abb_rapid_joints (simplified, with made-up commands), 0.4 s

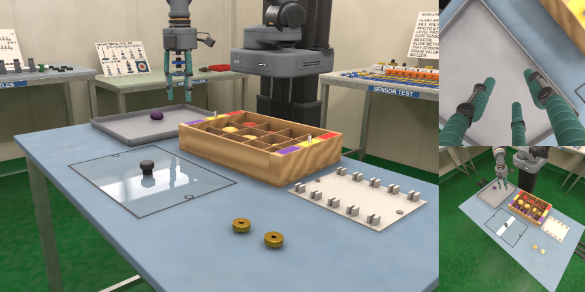R joints -72 91 30 111 -11 46 -31, 439 43 111, 1 1 -100, 1 100 1, 54. Torso joints 796. Base. Camera 1081 1015 336, -60 -74 -32, -78 63 0
MoveAbsJ [-72.4,90.9,29.8,111.0,-10.6,45.5,-31.0], v10, fine, tool0;
g_MoveTo 53.8;
Set_torso [795.6];
Set_base [0.0,0.0,0.0];

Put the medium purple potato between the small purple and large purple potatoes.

MoveAbsJ [-60.3,93.3,33.5,107.4,-11.1,45.3,-44.9], v300, fine, tool0;
Set_base [0.0,-0.1,0.0];
